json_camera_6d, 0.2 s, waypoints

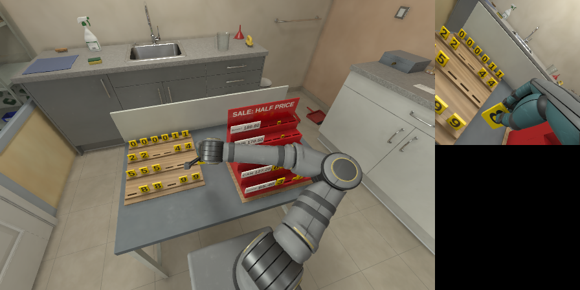R -62 48 689, -4 59 80, -28 -78 56, 2, tips 13 32 105, 18 47 106, 3 46 106. Base. Head -17 46. Camera 703, 0 -70 -72
{"arm": {"position": [-0.062, 0.048, 0.689], "rotation": [-0.959, 0.202, -0.200, -0.281, -0.779, 0.561], "gripper": 0.002, "thumb": [0.013, 0.032, 0.105], "index": [0.018, 0.047, 0.106], "middle": [0.003, 0.046, 0.106]}, "base": [0.000, 0.000, 0.000], "head": [-0.288, 0.799]}

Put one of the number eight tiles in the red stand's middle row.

{"arm": {"position": [0.003, 0.026, 0.689], "rotation": [-0.959, 0.203, -0.199, -0.282, -0.774, 0.567], "gripper": 0.000, "thumb": [0.013, 0.039, 0.103], "index": [0.018, 0.043, 0.104], "middle": [0.003, 0.044, 0.105]}, "base": [0.000, 0.000, 0.000], "head": [-0.290, 0.799]}
